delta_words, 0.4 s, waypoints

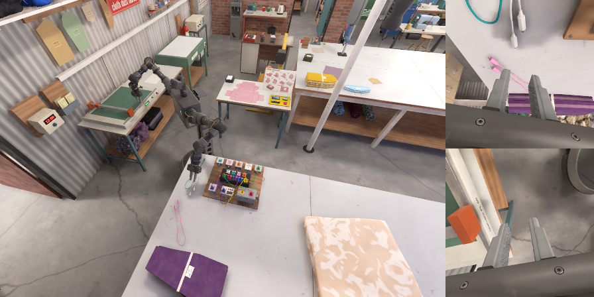R -967 1310 1885, 0 100 -1, 96 0 -28, 27. L -260 1372 868, -18 80 -57, 90 -11 -43, 27. Base. Camera 2391, -1 75 66, 100 1 0

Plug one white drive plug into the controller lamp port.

R near 1 tipaway 0 L left 27 down 93 near 37 tipnear 15 ccw 12 tipleft 12
